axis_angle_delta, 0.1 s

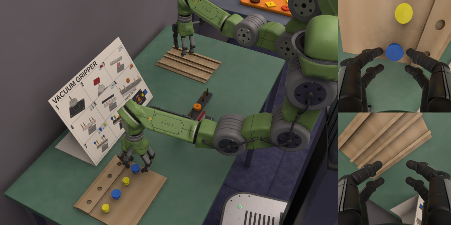R 526 -409 130, 0 0 -100, -61 79 0, 43, tips 18 -30 146, 18 29 146, -18 30 146, -18 -29 146. L 550 180 38, 0 0 -100, 100 -5 0, 42, tips 18 28 146, 18 -29 147, -18 -29 147, -18 29 147. Base. Camera 227 949 1130, 18 -68 -71, -97 -26 0

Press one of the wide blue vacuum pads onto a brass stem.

right position: 0.0 0.0 0.0; gripper: 4.3; thumb: 0.0 0.0 0.0; index: 0.0 0.0 0.0; middle: 0.0 0.0 0.0; ring: 0.0 0.1 0.0
left position: -0.1 0.1 -0.2; rotation: 0.08 0.13 0.99 0.4; gripper: 3.1; thumb: 0.0 -0.4 0.0; index: 0.0 0.6 0.0; middle: 0.0 0.5 0.0; ring: 0.0 -0.5 0.0
base: 0.0 0.0 0.0
